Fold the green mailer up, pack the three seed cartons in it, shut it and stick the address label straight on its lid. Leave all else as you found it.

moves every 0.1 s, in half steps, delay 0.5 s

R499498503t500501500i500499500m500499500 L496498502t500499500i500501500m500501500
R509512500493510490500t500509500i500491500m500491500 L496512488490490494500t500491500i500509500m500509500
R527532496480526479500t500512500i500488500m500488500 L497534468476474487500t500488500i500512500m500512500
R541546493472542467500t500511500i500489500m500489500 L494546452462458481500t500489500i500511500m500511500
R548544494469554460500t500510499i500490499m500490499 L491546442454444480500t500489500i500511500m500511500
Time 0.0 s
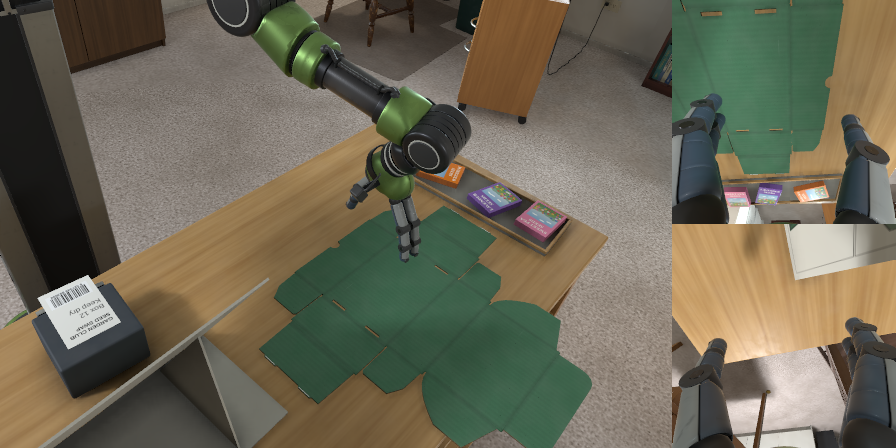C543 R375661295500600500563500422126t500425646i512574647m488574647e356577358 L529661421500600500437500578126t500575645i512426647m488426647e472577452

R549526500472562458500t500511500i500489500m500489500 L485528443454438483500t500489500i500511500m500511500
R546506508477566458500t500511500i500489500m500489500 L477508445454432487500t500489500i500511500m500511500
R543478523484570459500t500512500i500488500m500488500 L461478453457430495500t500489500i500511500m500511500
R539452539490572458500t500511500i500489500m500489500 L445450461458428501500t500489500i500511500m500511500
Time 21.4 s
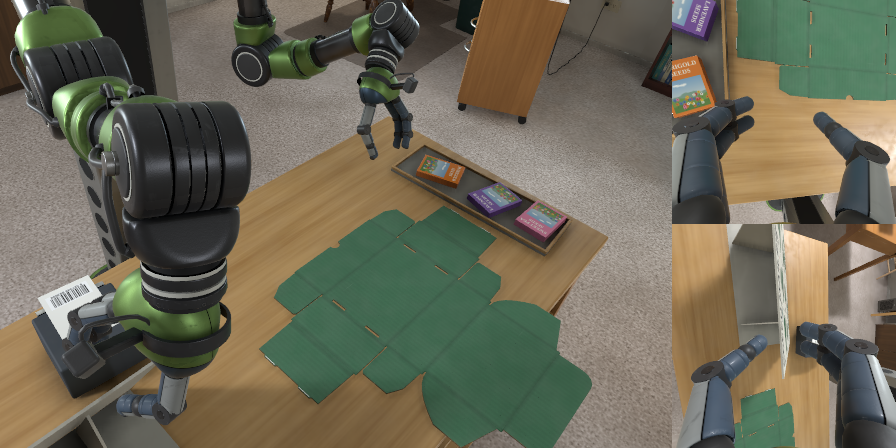C543 R456611314445583503434454559036t500473645i512525646m488525646e430585391 L536655473524587458427488433066t500542646i512459646m488459646e466648542

R562546513513436485500t500486500i500515500m500515500 L544512500508500509500
R576548519513428482500 L584532470518502519500
R587552534515426481500 L619548443525502526500
R593556546518426478500 L635554427529502533500
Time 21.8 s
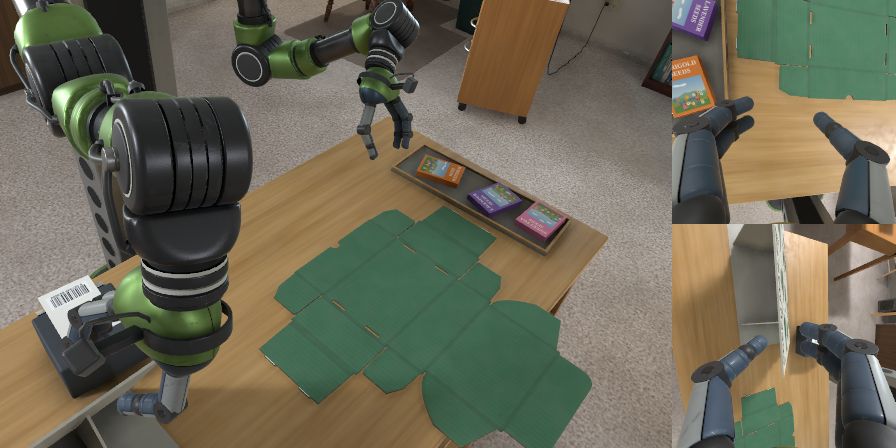C543 R456610314445584502433454558037t500472645i512526646m488526646e430584391 L536655473524587458427488433066t500542646i512459646m488459646e466648542

R592564565522428479500 L638556425530500532500
R583572576525432479500 L635552425530500532500
R564576577523444481500 L621546433529498528500
R545576571522454482500 L606538441526498525500
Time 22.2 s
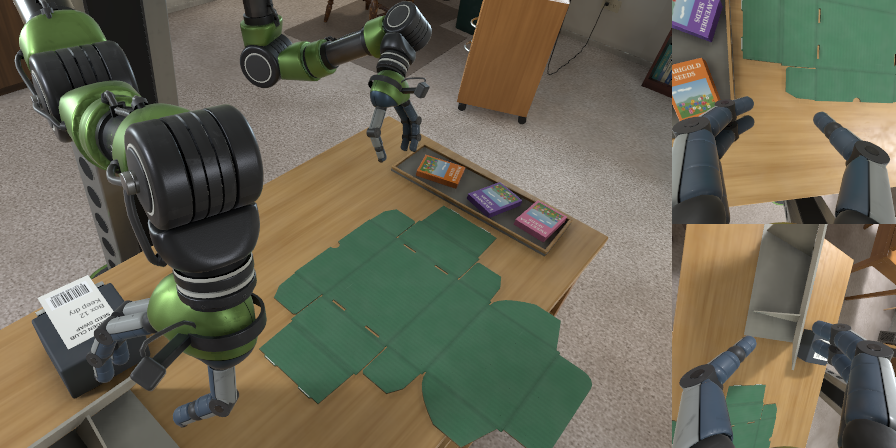C543 R465617315452587492416457533063t500459645i512540646m488540646e431587393 L543658472519590462427487433066t500542646i512459646m488459646e471648540

R531574562520464484500 L593534447522498520500
R524584563520464484500 L570524461517498515500
R524600569523462481500 L543514476
R522616578525460477500
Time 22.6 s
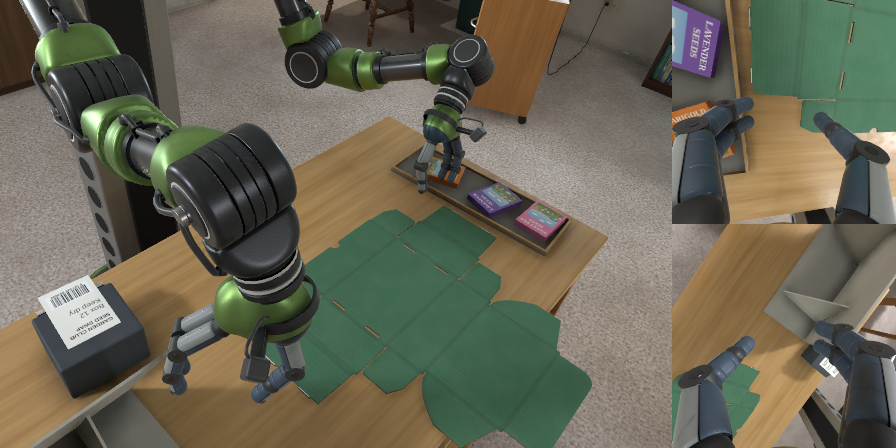C543 R481628325467593487407466490065t500458645i512541646m488541646e432595398 L566668460500598479430485430066t500542646i512459646m488459646e503634523

R522622587525458474500
R523620594523456470500
R528614600524454467500
R535606607521454464500
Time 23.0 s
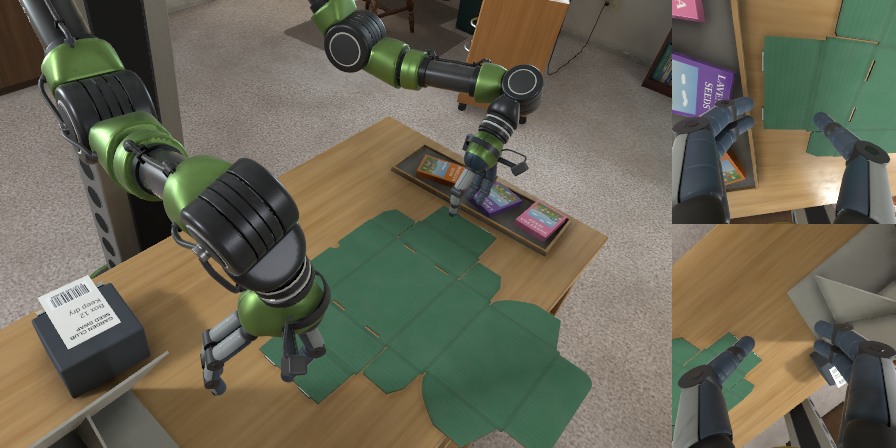C543 R485639333476597490408474471065t500458645i512541646m488541646e431600400 L578673453491599488432485428066t500542646i512459646m488459646e517621515

R542596614521454464500
R535574599516462468500
R522544567510474479500
hold
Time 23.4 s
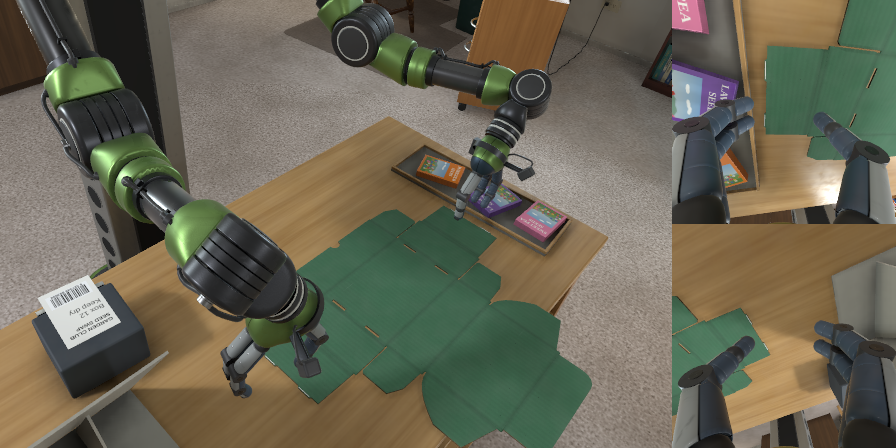C543 R489658346490600499415491449065t500458645i512541646m488541646e428610406 L579673453490599489432486428066t500542646i512459646m488459646e520616513

hold
hold
hold
R499498501
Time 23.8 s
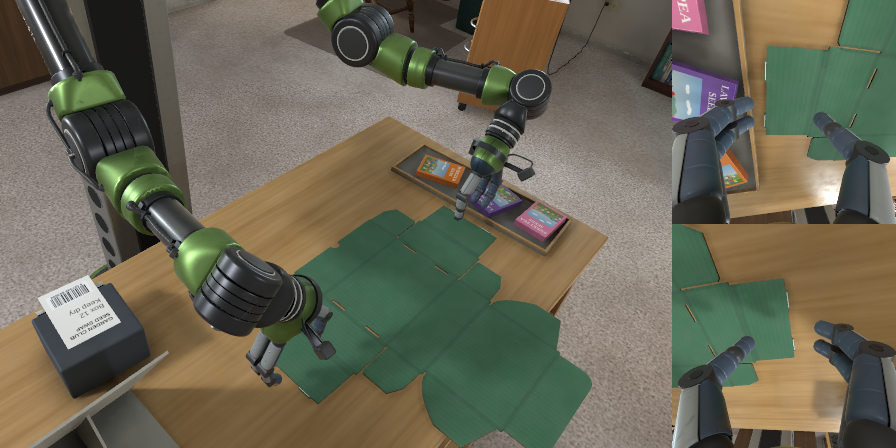C543 R496672362507599509429511431065t500458645i512541646m488541646e425619412 L579673453490599489432486428066t500542646i512459646m488459646e520616513

hold
hold
hold
L496498501
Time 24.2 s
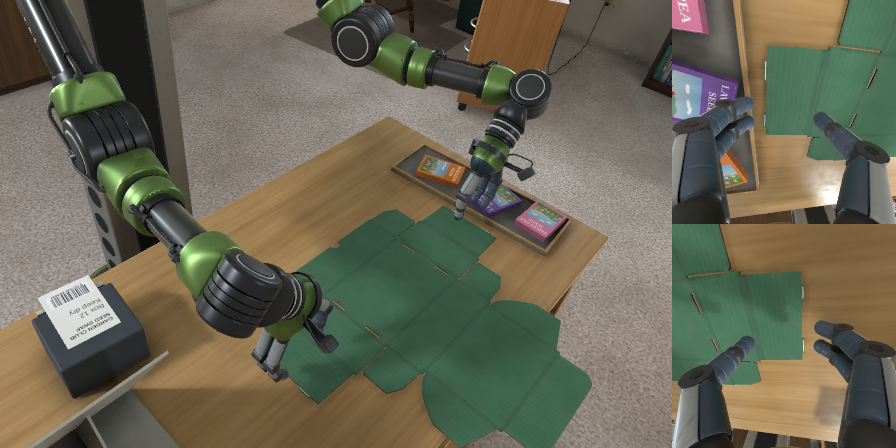C543 R497673365510599510432514428065t500458645i512541646m488541646e424621414 L579673453490599489432486428066t500542646i512459646m488459646e520616513

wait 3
R500524506 L495524494501500501500
R503548509 L490548490
R503558511 L489556488
R504550510 L490548490
R505530511 L490528490
R507514513 L488514490
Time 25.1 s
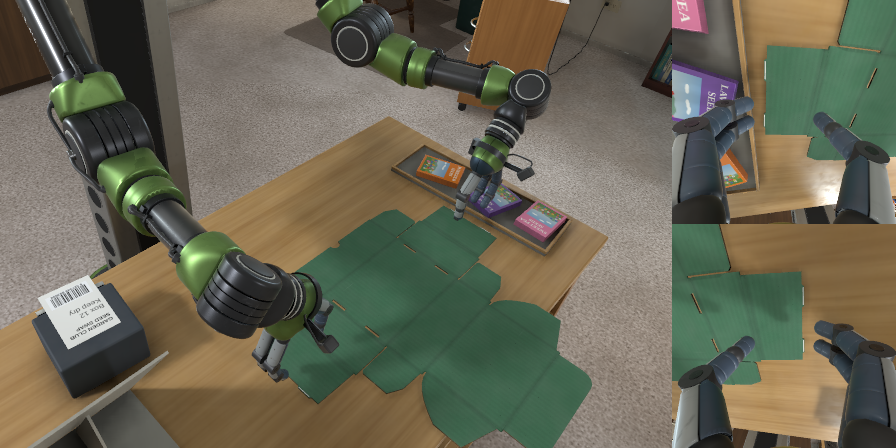C543 R497674365510599510432514428065t500458645i512541646m488541646e424620414 L579674452490599489432486428066t500542646i512459646m488459646e520616513

R510504513 L486508491
R511504514i500499501 L486502491m500498501
R511504514m500499501 L485502490500502500500
R510504513 L485502490i500501501
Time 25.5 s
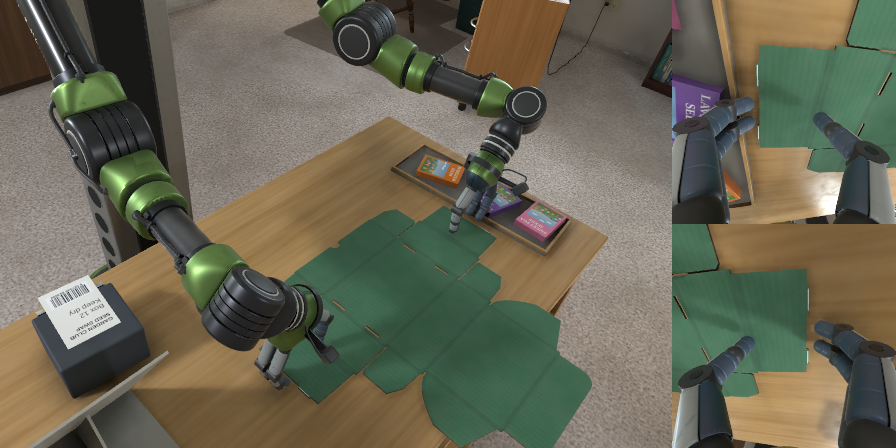C543 R498682366510599511432514428065t500458645i512541646m488541646e425620414 L578681450490599490432486428065t500542646i512460646m488461646e521614511

R507504513i500497501 L485504490
R504506513 L485504492499500501500m500503500
R491506517i500496500 L477504499m500504500
R477506522i500495500m500497500 L466504510i500504500m500505500
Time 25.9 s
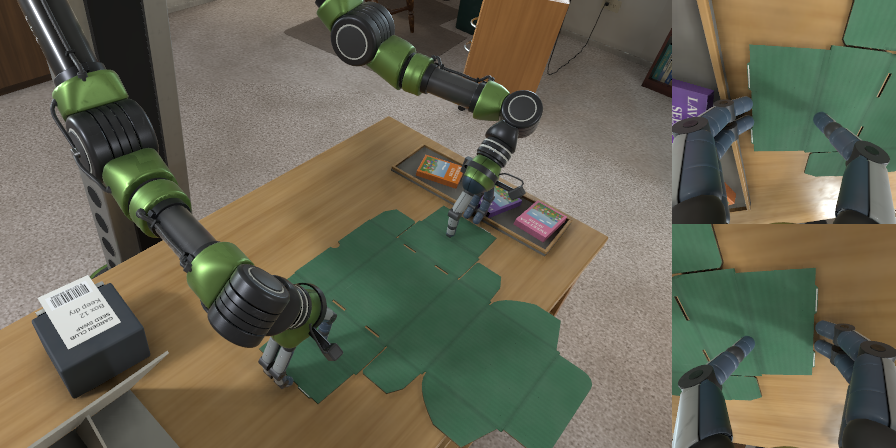C543 R499682368510599510432514428067t500458645i512543646m488542646e425620415 L577682449490599490432486428067t500542646i512458646m488458646e520615510

R455506534i500494500m500496500 L446506524i500506500m500506500
R434506543i500494500m500495500 L427506536i500507500
R412506556i500494500m500495500 L405504548i500507500m500507500
R396506562m500495500 L389504558i500508500m500508500
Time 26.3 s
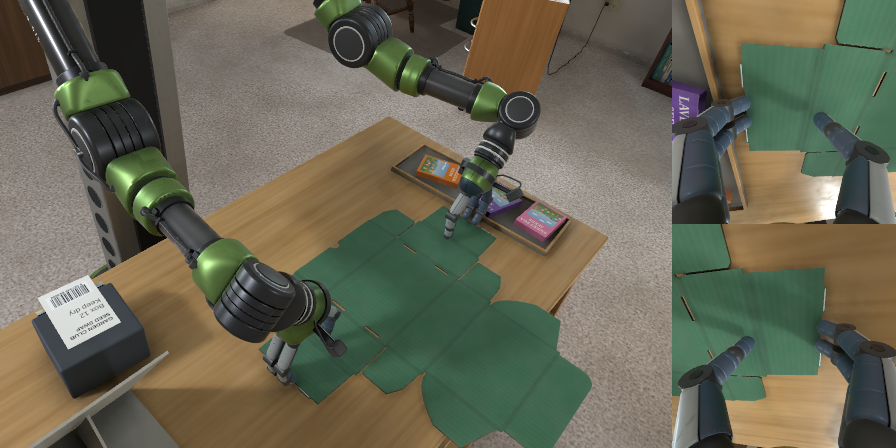C543 R500682369509599509432513428069t500458645i512544647m488544647e426621416 L575682448491599491432487428070t500542646i512455647m488455647e519616510

R383506569i500493500m500494500 L378504563
R381506572 L374506567i500509500m500509500
R391506568i500492500m500493500 L382504562m500509500
R402508562 L395506555i500510500m500510500
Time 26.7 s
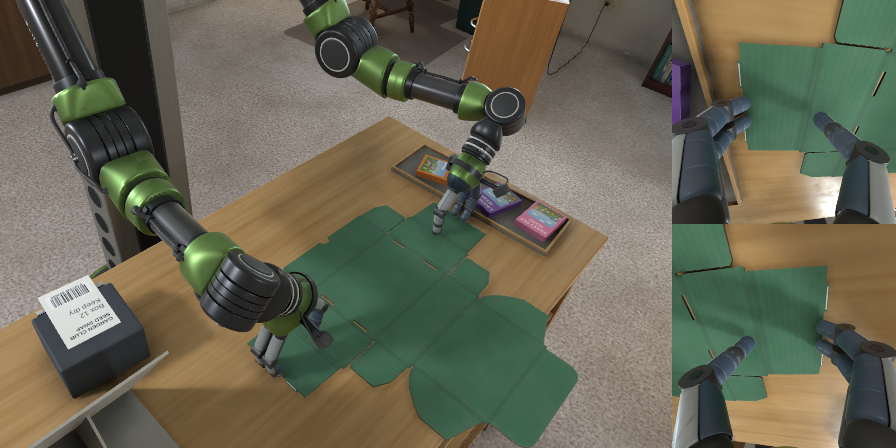C543 R492682374510599509432513428068t500458645i512543647m488543646e419629422 L567682452492599491432488428069t500542646i512456647m488456647e509627515

R424506550i500492500 L415506541i500510499m500510499
R441508539i500491500m500492500 L435506531498500504500
R462506527 L457504519i500511499m500511499
Ri500490499m500491500 L473504509
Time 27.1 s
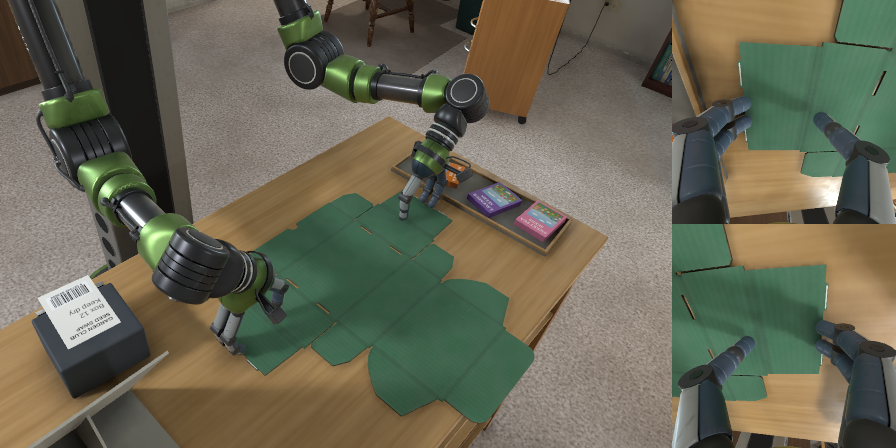C543 R477681382510599508432513428067t500458645i512543647m488543646e409638431 L552681461492599491432488428069t500542646i512456647m488456647e497637522

hold
Ri500489499m500490500 Li500511499m500511499
Lm500512499
Ri500488499m500489500 Li500512499
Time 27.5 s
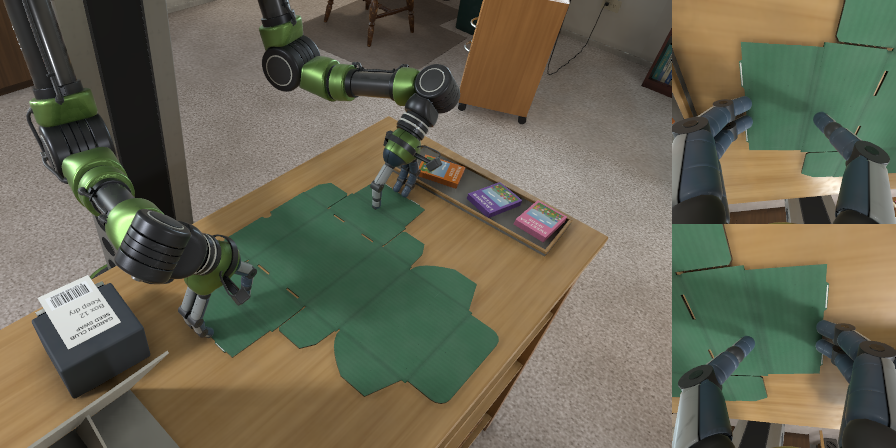C543 R466682388509599508432513428068t500458645i512543647m488544646e400643440 L540682467492599491432488428068t500542646i512457647m488457646e485643529

B499500500
Ri500487499m500488500 B491502500
Li500513499m500513499 B477506500
Ri500487499m500488500 B462511500
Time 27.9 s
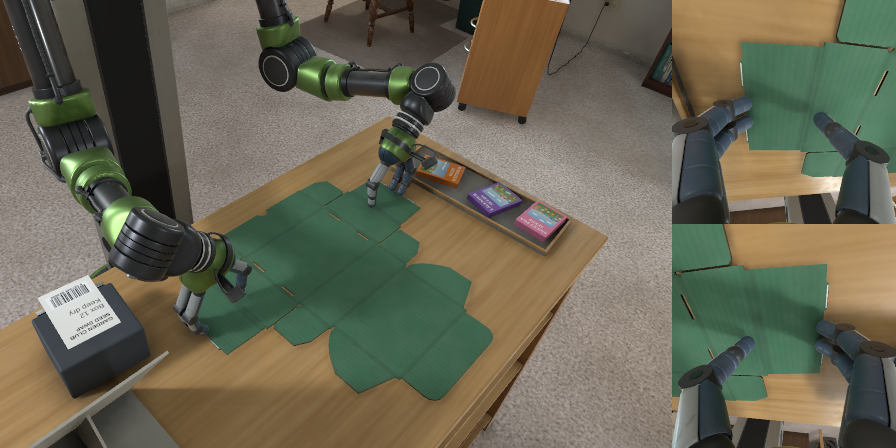C543 R464682389509599509432513428068t500458645i512543647m488543647e398644441 L539682468492599491432488428068t500542646i512457646m488457646e483644531

Rm500487500 Li500512500m500512500 B451515500
Ri500486499 B447516500
B450514500
Rm500486499 Li500513499 B461511500
Ri500485498 Lm500513499 B476507500
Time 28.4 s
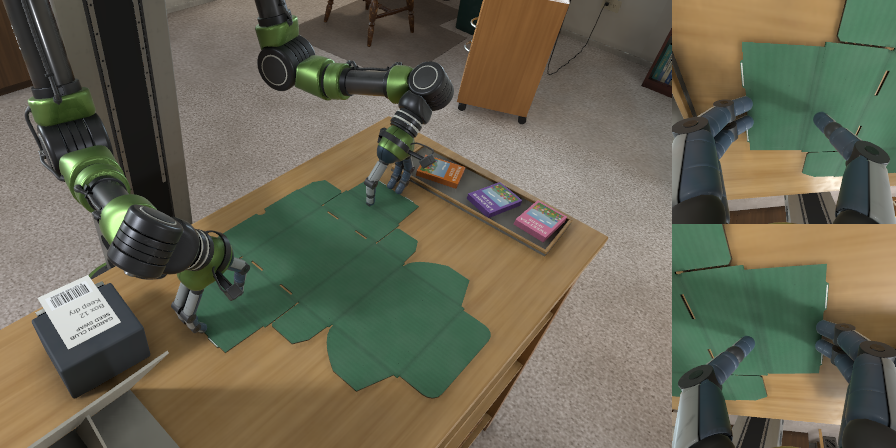C543 R461682392509599509432512428067t500458645i512543647m488543646e394644448 L536682472492599492431488428066t500542646i512458646m488459646e478644538

R507508496i500484498m500485499 Lm500514499
Li500514499
Ri500484498m500485499
Rm500485499
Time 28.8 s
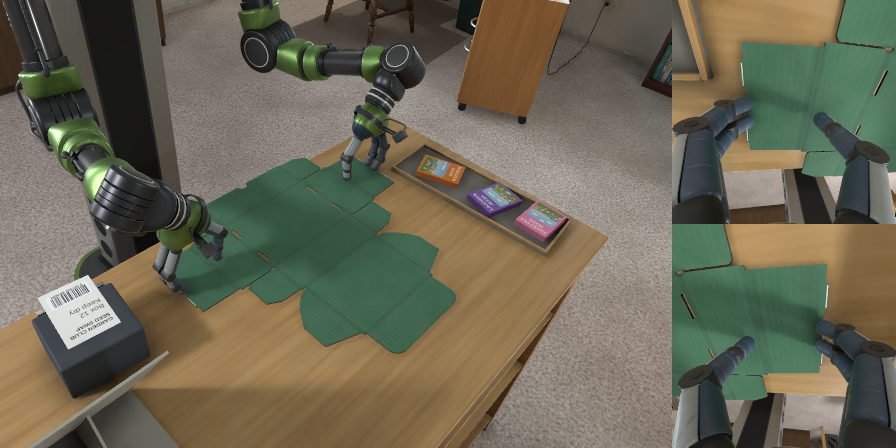C543 R449681414509599509432512428068t500458645i512543647m488543647e383644466 L524681493492599491432487428067t500542646i512458647m488458647e468644556

Li500515499m500515499
hold
Ri500485499 Li500515498
hold
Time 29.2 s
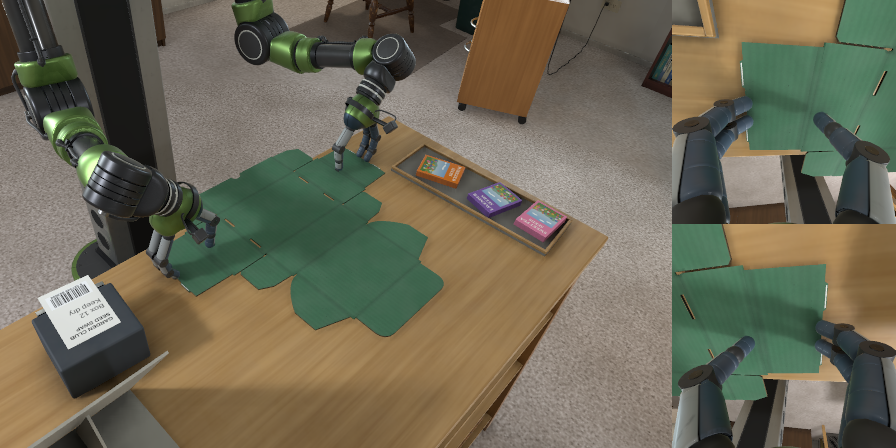C543 R447681417509599509432513428067t500458645i512542646m488542647e382644468 L522681496492599491432488428067t500542646i512458647m488458647e467644558

hold
R504504510506500495500 L492502494494502505500i500516498m500516498
R505500511 L490500493493502507500
R505496511 L490496493
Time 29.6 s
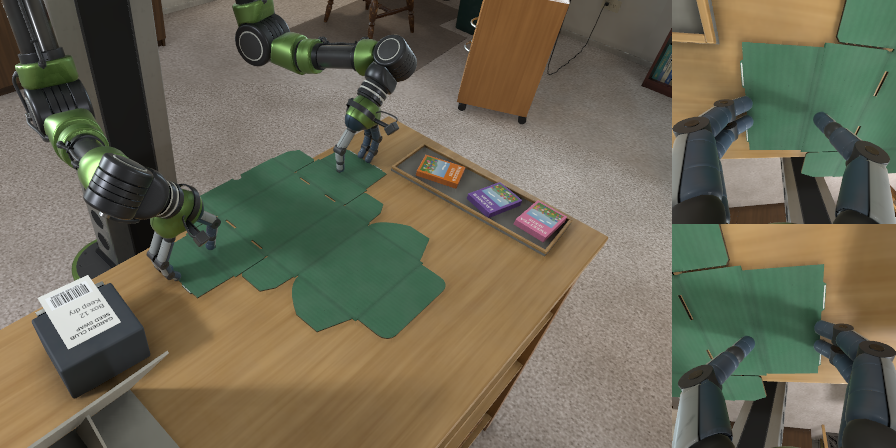C543 R448682416508599509432512428066t500458645i512541646m488541646e383644468 L523681495492599492432488428067t500542646i512458647m488458647e467644557

R505492511 L490492493
R504486510 L490486493i500517498m500517498
R505480511m500483498 L489478494i500518498
R505474511i500482498 L487472493m500518498
R508472514i500481497m500482497 L486470491
R509468516m500481497 L485468490i500519497m500519497
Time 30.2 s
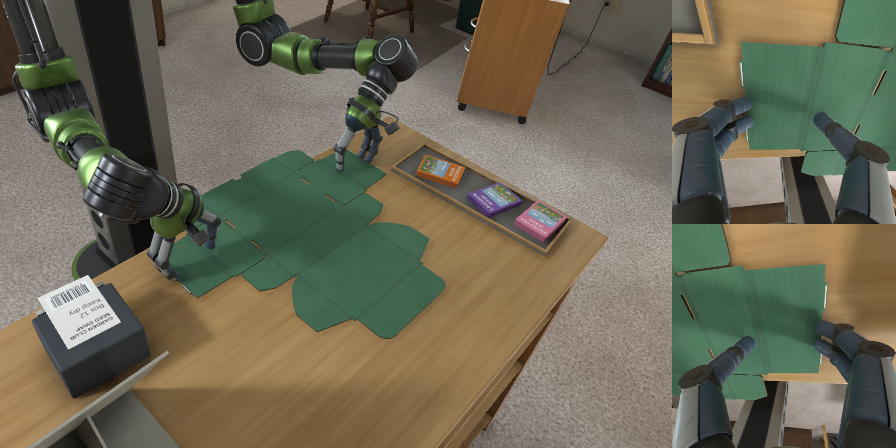C543 R448681416509599510432513428067t500458645i512543647m488543647e382644468 L523681495491599490432486428068t500542646i512457647m488457647e467644557

R512466519i500480497 L483466485
R516468523497500503500m500480497 L479468481503500497500i500520497m500520497
R522472526491500508500i500480497 L475472477509500492500
R526478530485498514500i500480497 L470478471516500485500
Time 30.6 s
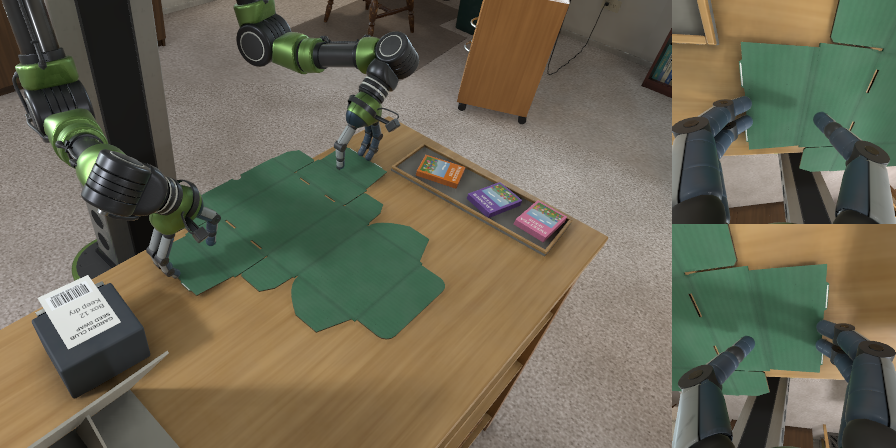C543 R448678416510599510432514428068t500458645i512543647m488544647e383644468 L522678495490599490432486428068t500542646i512457647m488457647e468644557

R530484535482498519500m500480497 L467484468519502482500i500519497
R532490536481500521500i500481497 L466490467520502481500
R532496536481500521500 L467494468520502481500i500518498m500518498
R523502528487500512500 L474500475
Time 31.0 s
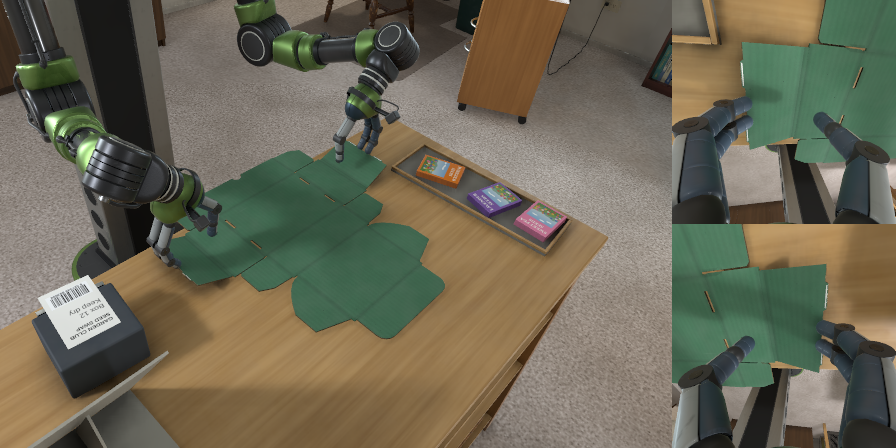C543 R449674417509599509431513428067t500458645i512543647m488543647e383644468 L521674494491599490432487428067t500542646i512458646m488458646e468643556

R515506519
Ri500486499m500486499 L489510491501500501500i500514499m500513499
Ri500489500m500489500 Li500511500m500511500
R503514506i500491501m500491501 Li500509500m500509500
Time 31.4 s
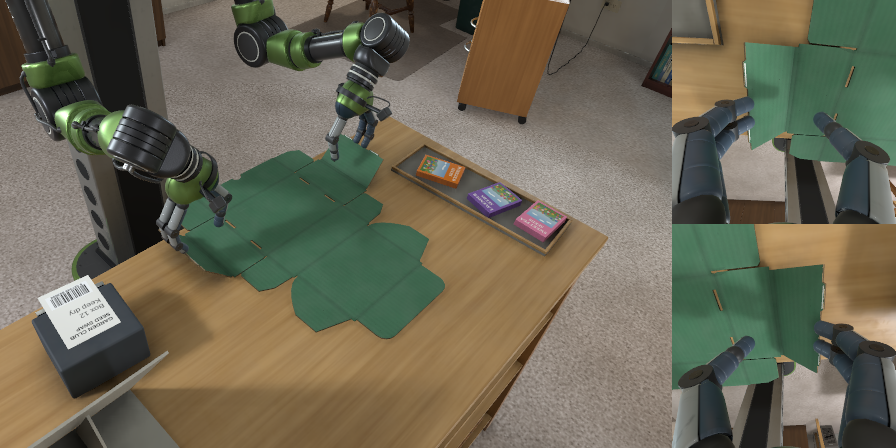C543 R452669421497600497431496428064t500458645i512539646m488540646e388643469 L518669490503600503431504428064t500542646i512461646m488461646e466643552

Ri500493501m500493501 Li500507501m500507501
Ri500494501m500493501 Li500507500m500506500
Ri500493500m500493500 Li500506500m500506500
Ri500493500m500493500 Li500506500m500506500
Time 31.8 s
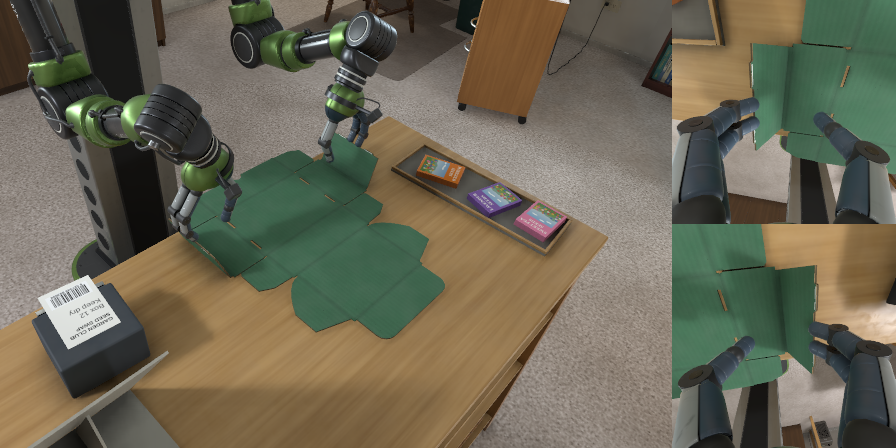C543 R454668423492599491431488428059t500458645i512534645m488534645e389643470 L516668488508599508432512428059t500542646i512466645m488466645e465643550

Ri500493500m500493500 Li500506500m500506500
Ri500493500m500493500 Li500506500m500506500
Ri500493500
R494510497509498492500m500492499 L503508506491500508500m500507500
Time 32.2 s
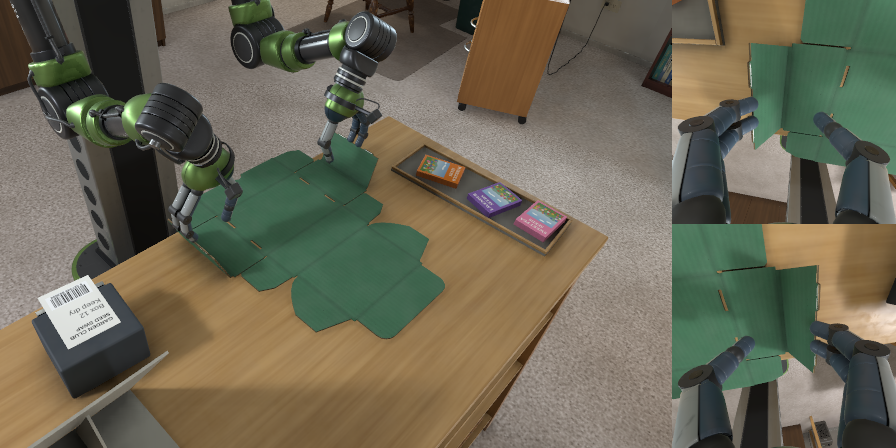C543 R454668423492599491431488428062t500458645i512537647m488537647e389643470 L516668488508599509432512428062t500542646i512463647m488463647e465643550

R485508487515500486500i500492499 L512506516485500514500i500508500
R471502475519500482500i500492499 L523502530480500516500
R463496466520502478500m500492499 L531494539475498518500
R467492471515502481500 L527492535478496515500i500506499m500506499
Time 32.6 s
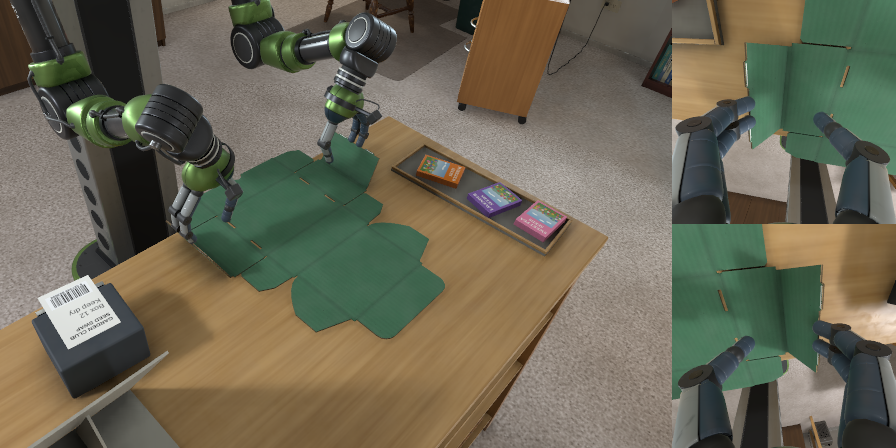C543 R454668423492599491431488428065t500458645i512540647m488540647e389643471 L516668488508599509432512428065t500542646i512460647m488460647e465643550

R476492481509502486500i500499500m500497500 L519490526i500502499m500502499
R487492493504502493500i500505500m500505500 Li500495500m500495500
Ri500507500m500507500 L501496507i500493500m500493500
R497498500m500507500 L500500503500500500500
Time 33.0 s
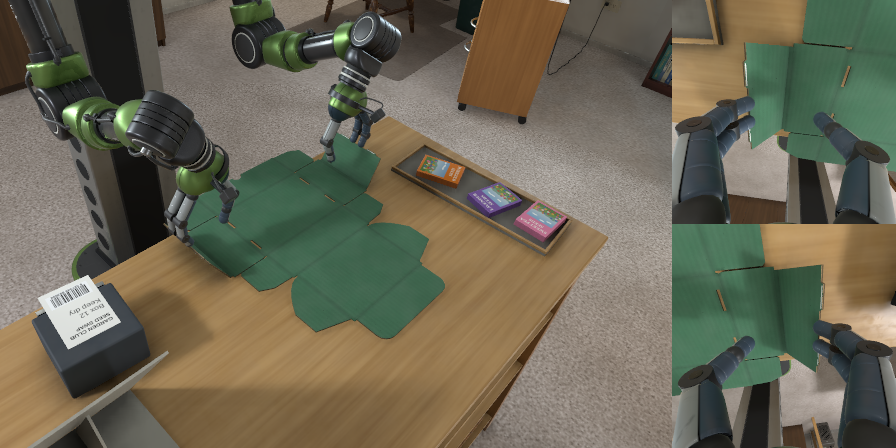C543 R453668422496600495431494428064t500458645i512539647m488539647e388643470 L517668489504600504431506428064t500542646i512461647m488461647e466643552

Ri500504500 L500500500i500496500
Lm500498500
hold
R499500501 L499500501
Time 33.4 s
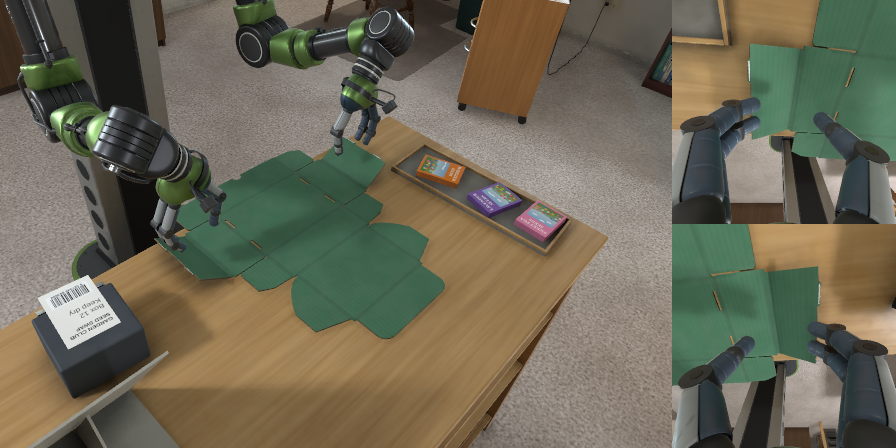C543 R449668418505600502430505429060t500458645i512536646m488535646e385644468 L521667493498600495433495426061t500542646i512464647m488464647e467644555

hold
hold
R500502500 L501502501
Re500494500 Le500492500
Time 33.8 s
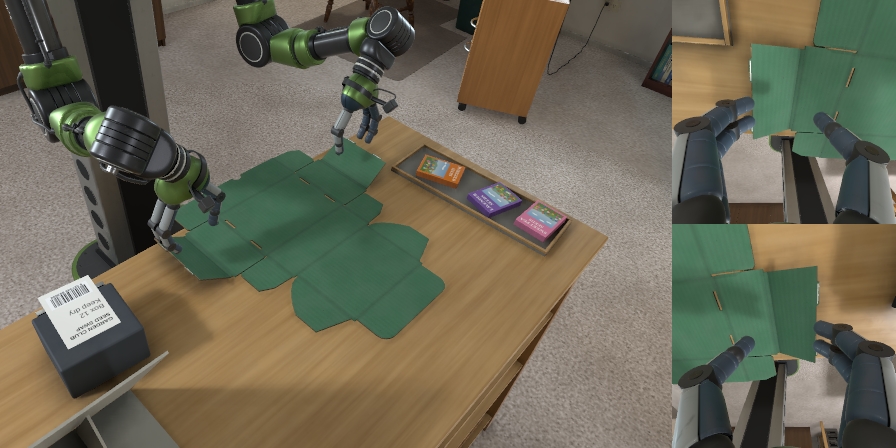C543 R449667418505600503430505429065t500458645i512541646m488541646e385644468 L521667493498600495432495426066t500542646i512459647m488459646e468643555

R499502501e497486503 Le499484501
Re496474507 L499500501e494474503
Re494466508 Le491466505
R499500501e493458510 Le490458507
Re493454510 Le490454507
Re493452510 Le490452507
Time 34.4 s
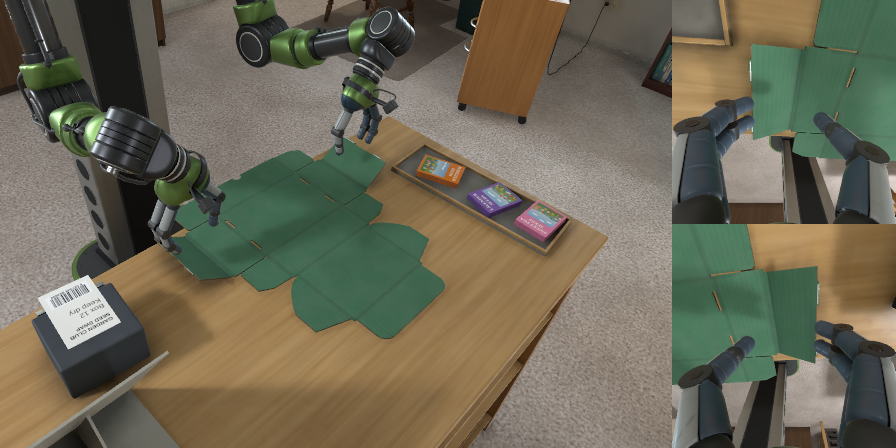C543 R449668418505600503430505429065t500458645i512541646m488541646e385643468 L521668493498600495432495426066t500542646i512459647m488459647e468643555

Re494452508 L499500501e491452505
R499498501e496456507 Le493456504
Re496464504 L499498501e496464504
Le499472501
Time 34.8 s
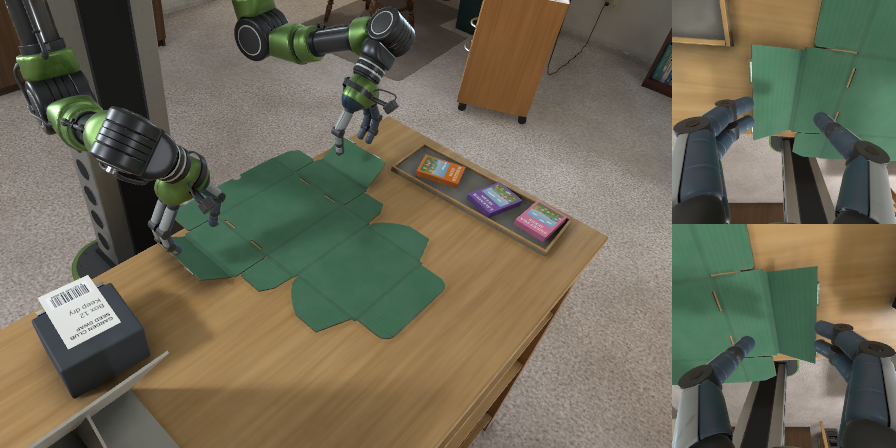C543 R449668418505600503430505429065t500458645i512541646m488541646e384639469 L521668493498600495433495426066t500542646i512459647m488459647e466639556

hold
hold
hold
hold
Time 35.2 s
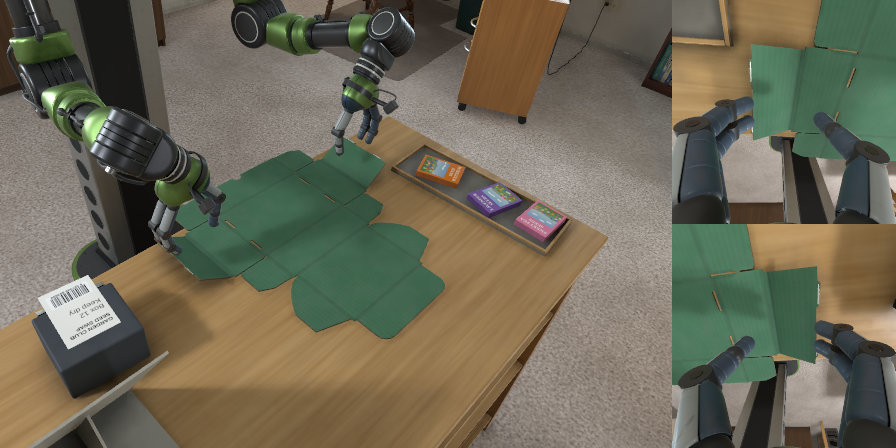C543 R449668418504600503430505429065t500458645i512541646m488541646e383632471 L521668493497600495433495426066t500542646i512459647m488459647e465632557

B501500500
B507500500
B515500500
B518500500
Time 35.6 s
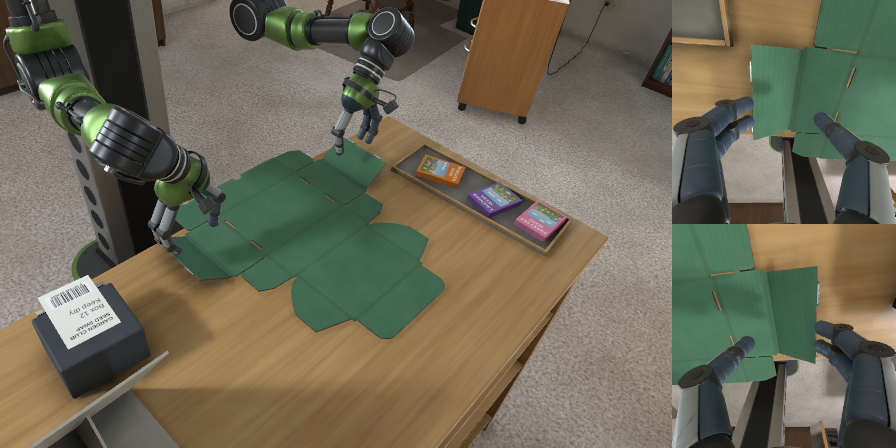C543 R449668418505600503430505429065t500458645i512541646m488541646e382629471 L521668493498600495432495426066t500542646i512459647m488459647e464628557

B512500500
hold
hold
hold
hold
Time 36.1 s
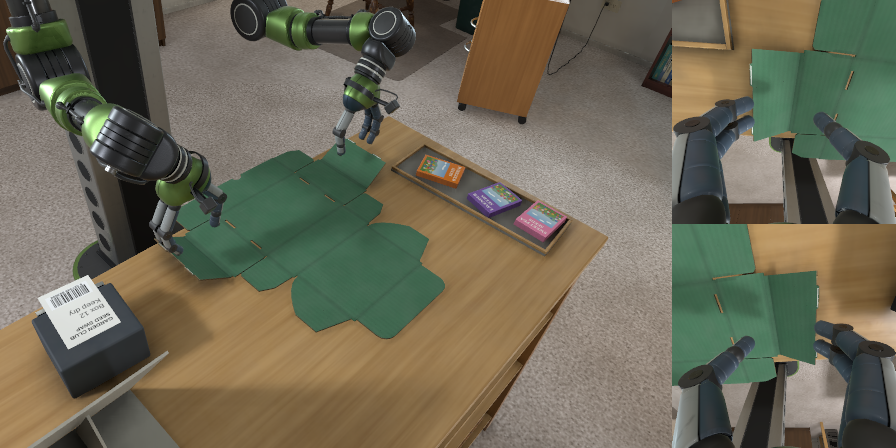C543 R451667417505600502430505429065t500458645i512541646m488541646e384629469 L522667492498600495432495426066t500542646i512459647m488459647e466628555

hold
hold
hold
hold
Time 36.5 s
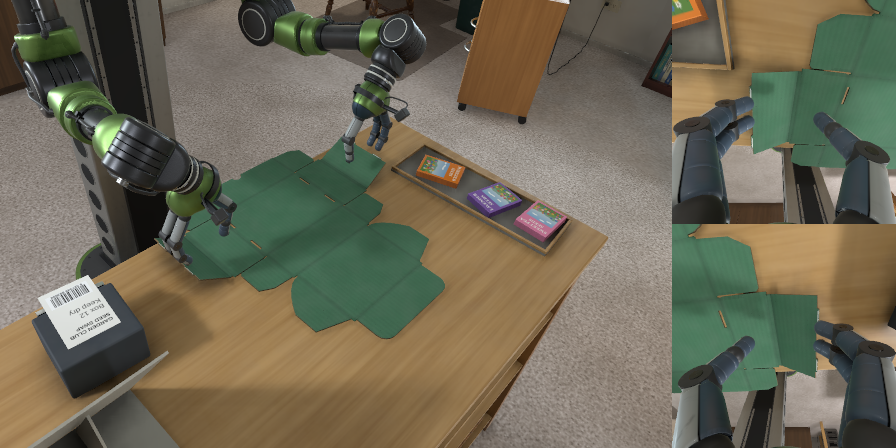C543 R454668414505600502430505429065t500458645i512541646m488541646e386629468 L525668489498600495432495426066t500542646i512459647m488459647e468629554

hold
hold
hold
hold
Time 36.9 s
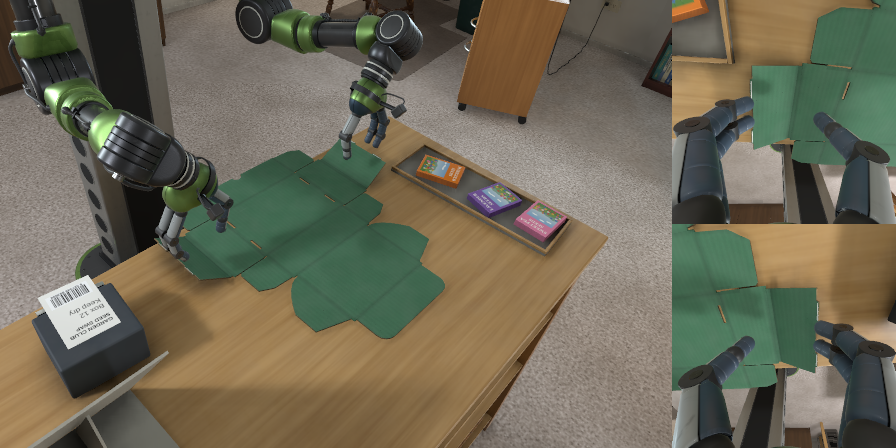C543 R454668414505600503430505429065t500458645i512541646m488541646e386629467 L525668489498600495432495426066t500542646i512459647m488459647e468628553

hold
R500518547486498491500t500498500i500502500m500503500 L516500468477508499500
R500536593472496482500t500489500i500511500m500511500 L533500436458516499500
R502550636461492473500t500481500i500519500m500519500 L548502411438520498500
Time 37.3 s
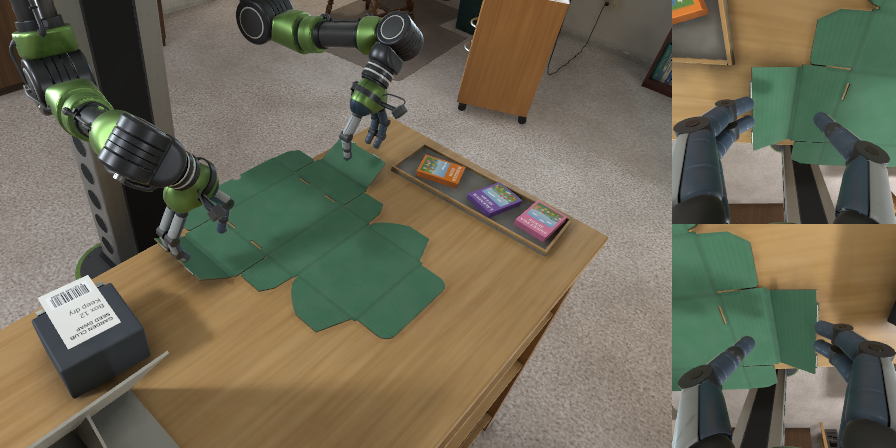C543 R453668414505600502430505429065t500458645i512541646m488541646e386629467 L525668489498600495432495426066t500542646i512459647m488459647e468629553

R504550650456490470500t500478500i500524500m500524500 L552504404428520497500
R507542656456490470500t500478500i500523500m500523500 L552508409424518498500
R508532660456490468500 L549514415422516496500
R507516661456490465500t500490500i500508500m500508500 L547520422422514496500
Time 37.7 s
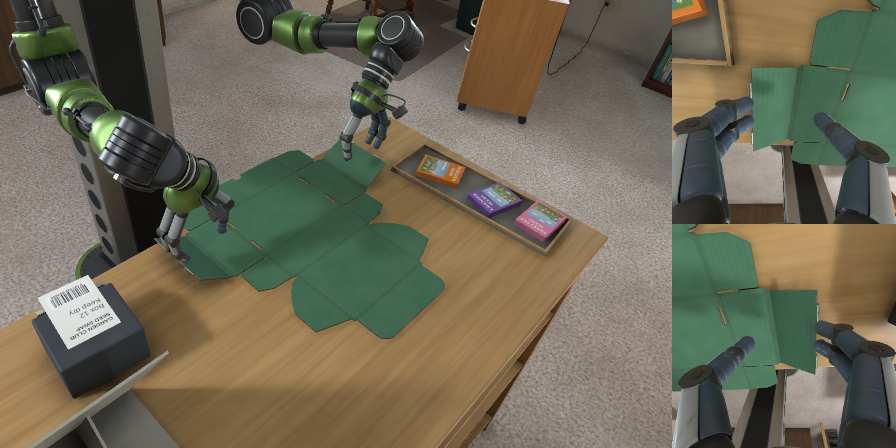C543 R454669416506600500430504428067t500457645i512542646m488542646e383630473 L526668487497600491431492428066t500542646i512459647m488459647e470628553

R505504660457490461500i500503500m500503500 L544526428422512496500
R503504651464488459500t500498500 L539528433425508494500
R499510641470484460500 L533532439429504492500
R500512613478484465500 L523528451444500493500
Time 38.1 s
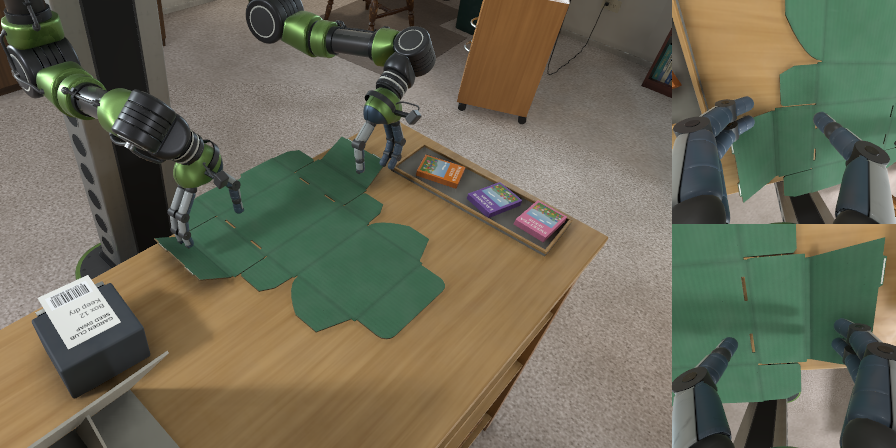C543 R455676435519596481433498425114t500435646i512566647m488566647e369633490 L533669474496592462425472441066t500542646i512459647m488459646e475626551

R498510574 L512518469463500493500
hold
R498502516
hold
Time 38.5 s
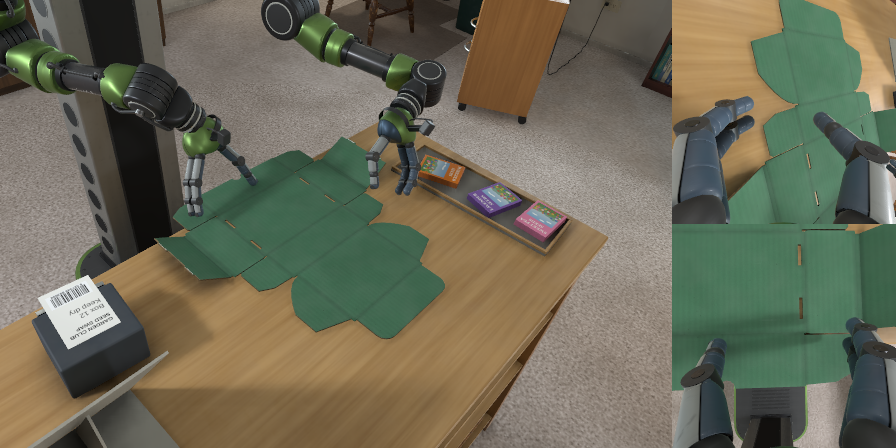C543 R457678459536585462436493423126t500425646i512574647m488574647e345629499 L540672461492570429420453462066t500542646i512459647m488459646e484622548

hold
hold
R499508501
R499516499
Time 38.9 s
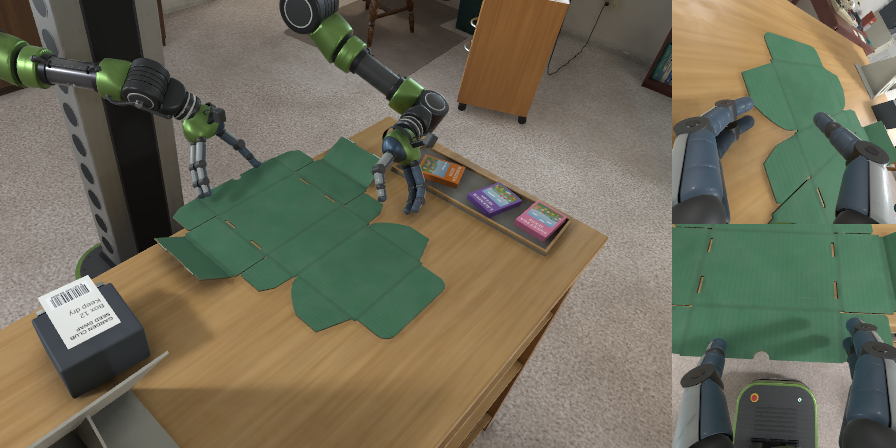C543 R457679472550575457440494420126t500425646i512574647m488574647e334626494 L543675455494551414419448475066t500542646i512459647m488459646e493616544

R499524499
R499528499
R499528499
R499528499 L496498498
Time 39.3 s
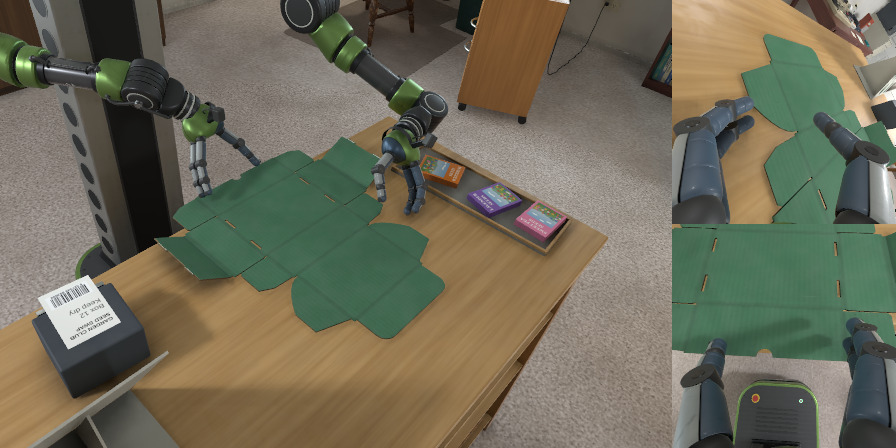C543 R457679473551574457441494420126t500425646i512574647m488574647e333625494 L543675455494550414418448475066t500542646i512459647m488459646e493615543

R499522499 L486498485
R499516499500500500500 L474498472
Rm500499500 L463498461
L456498456
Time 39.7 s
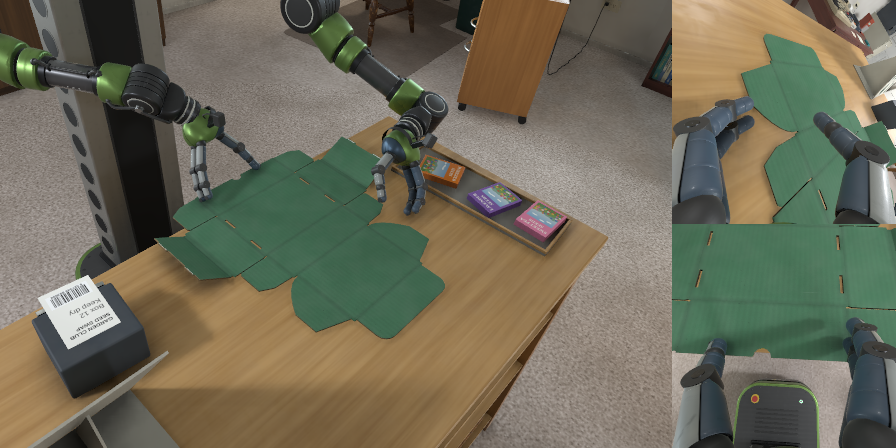C543 R457682473551574457441494420126t500425646i512574647m488574647e334626494 L543675455494550414418448475066t500542646i512459647m488459646e493615543

L455498455500498500500
R499500501m500497501 L456498456
R499488501 L468498467
R499478501
